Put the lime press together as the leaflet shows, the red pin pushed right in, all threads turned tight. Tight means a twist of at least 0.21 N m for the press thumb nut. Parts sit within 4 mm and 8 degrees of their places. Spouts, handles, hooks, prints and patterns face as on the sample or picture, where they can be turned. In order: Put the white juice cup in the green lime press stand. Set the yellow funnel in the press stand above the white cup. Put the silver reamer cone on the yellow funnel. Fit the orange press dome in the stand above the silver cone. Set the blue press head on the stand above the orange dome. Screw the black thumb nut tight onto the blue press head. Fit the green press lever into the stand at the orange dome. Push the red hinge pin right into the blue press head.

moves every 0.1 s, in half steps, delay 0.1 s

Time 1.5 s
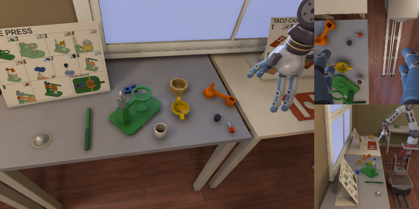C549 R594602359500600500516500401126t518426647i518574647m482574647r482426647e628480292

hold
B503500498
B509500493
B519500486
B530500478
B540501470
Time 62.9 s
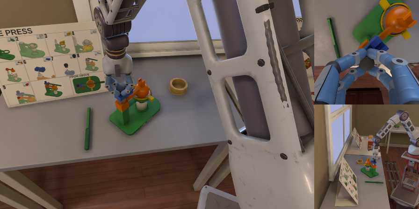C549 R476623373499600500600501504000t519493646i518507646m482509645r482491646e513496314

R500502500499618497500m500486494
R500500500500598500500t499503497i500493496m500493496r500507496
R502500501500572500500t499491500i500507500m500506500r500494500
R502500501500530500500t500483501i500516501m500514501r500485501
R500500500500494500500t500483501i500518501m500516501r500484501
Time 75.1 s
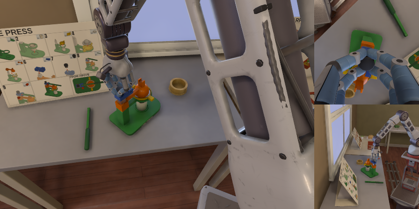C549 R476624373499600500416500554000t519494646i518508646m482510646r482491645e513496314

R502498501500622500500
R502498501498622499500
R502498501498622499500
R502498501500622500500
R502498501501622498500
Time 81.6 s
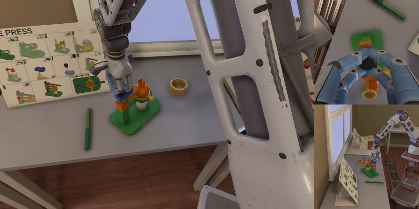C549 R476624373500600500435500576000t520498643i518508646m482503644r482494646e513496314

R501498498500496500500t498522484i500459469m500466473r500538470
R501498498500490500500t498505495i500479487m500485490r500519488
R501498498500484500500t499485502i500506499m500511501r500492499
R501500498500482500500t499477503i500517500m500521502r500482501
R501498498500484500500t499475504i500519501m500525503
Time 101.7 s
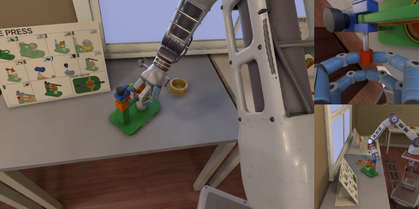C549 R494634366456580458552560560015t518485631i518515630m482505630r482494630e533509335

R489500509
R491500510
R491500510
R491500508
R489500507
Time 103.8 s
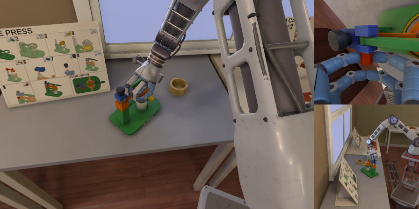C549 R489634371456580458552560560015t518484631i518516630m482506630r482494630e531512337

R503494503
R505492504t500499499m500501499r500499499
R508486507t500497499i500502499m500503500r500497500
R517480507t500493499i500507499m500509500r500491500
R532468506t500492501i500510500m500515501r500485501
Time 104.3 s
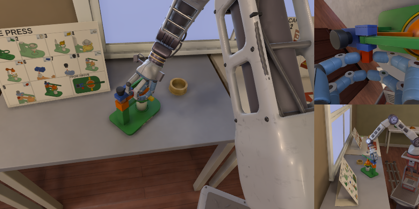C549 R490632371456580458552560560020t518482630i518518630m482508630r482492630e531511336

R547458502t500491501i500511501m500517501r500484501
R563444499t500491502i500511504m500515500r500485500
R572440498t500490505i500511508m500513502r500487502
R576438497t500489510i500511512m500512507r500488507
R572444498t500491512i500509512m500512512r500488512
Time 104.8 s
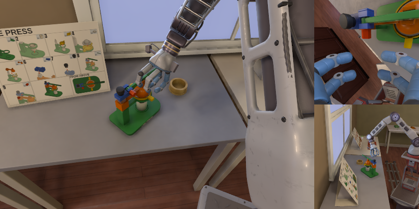C549 R502621372456580458552560560050t518468633i518534634m482529631r482471631e539504332

R555456499t501491510i500511508m500511513r500490513
R536470499t501494505m500508508r500492508
R517486499t500497502i500504501m500504504r500496504
Rt500501500i500500501
Rt500501500i500498500
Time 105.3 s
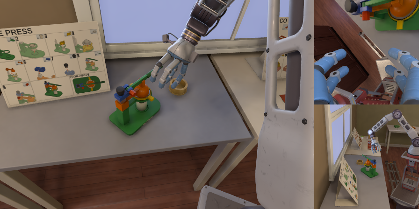C549 R515611372456580458552560560077t519455647i518548647m482545646r482455646e546498327

R500500500t500499500i500497500
hold
Ri500499500
hold
hold
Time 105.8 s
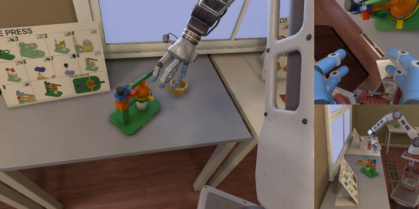C549 R515611372456580458552560560075t518455647i518546647m482545647r482454647e546498327

hold
hold
hold
hold
hold
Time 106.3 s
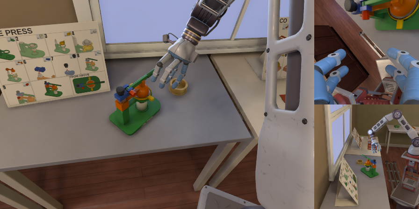C549 R515611372456580458552560560075t518454647i518546647m482545647r482454647e546498327

done
